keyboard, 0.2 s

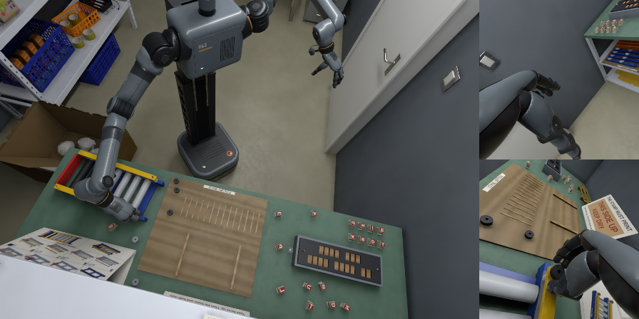R -359 1070 241, 2 100 3, 84 0 -54, 33, tips 16 22 124, 26 72 125, 6 72 125, -13 40 64. L 493 854 856, 0 100 0, -85 0 53, 96, tips 17 13 122, 29 -106 123, 6 -107 125, -18 -107 121. Base. Camera 1178, 8 90 43, 100 -9 0

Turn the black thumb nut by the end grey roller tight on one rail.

R> d3 w7 j1
